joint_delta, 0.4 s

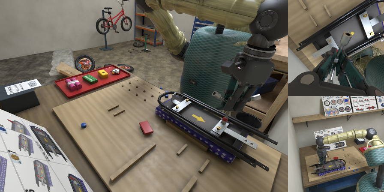R joints 128 -4 84 87 -50 -85 -51, 528 328 152, -1 -1 -100, -67 -74 2, 11. Torso joints 405. Camera 978 428 415, -55 -62 -56, -77 64 5

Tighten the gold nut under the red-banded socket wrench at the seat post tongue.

R585485412501598567960497
